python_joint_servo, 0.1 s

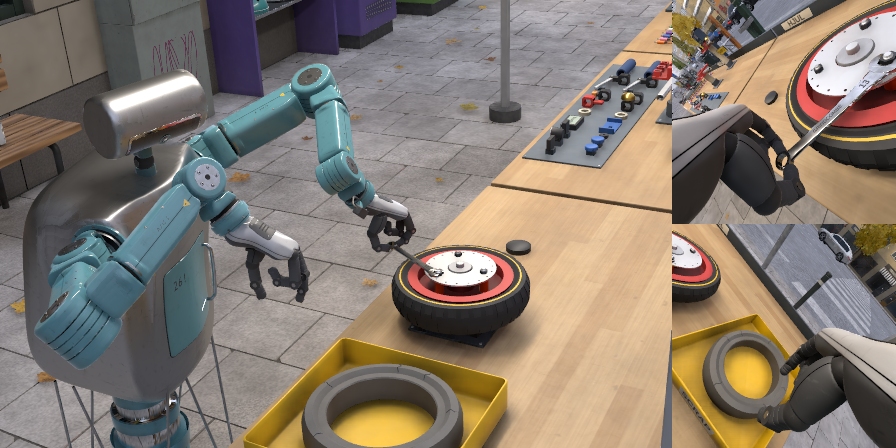R joints 123 64 -72 126 87 -98 61, 448 -259 271, 0 0 -100, 100 -1 0, 32, tips 16 15 124, 15 79 126, 6 44 74. L joints 130 34 -118 115 74 -89 121, 526 203 111, 0 0 -100, -73 -68 0, 7, tips 19 -30 108, 19 -59 107, 6 -45 63. Torso joints 220. Base. Camera 924 -1472 1020, -26 86 -44, 96 26 -8
right.servo_j([2.151, 1.120, -1.251, 2.202, 1.516, -1.703, 1.066])
right.gripper.move(0.032)
right.move_thumb(0.016, 0.015, 0.124)
right.move_index(0.015, 0.079, 0.126)
right.move_middle(0.006, 0.044, 0.074)
left.servo_j([2.263, 0.592, -2.054, 2.007, 1.293, -1.557, 2.120])
left.gripper.move(0.007)
left.move_thumb(0.019, -0.030, 0.108)
left.move_index(0.019, -0.059, 0.107)
left.move_middle(0.006, -0.045, 0.063)
torso.move(0.220)
base.move(0.000, 0.000, 0.000)

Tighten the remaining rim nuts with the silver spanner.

right.gripper.move(0.031)
left.servo_j([2.263, 0.648, -2.065, 2.001, 1.240, -1.491, 1.992])
left.gripper.move(0.000)
left.move_thumb(0.019, -0.034, 0.106)
left.move_index(0.020, -0.054, 0.104)
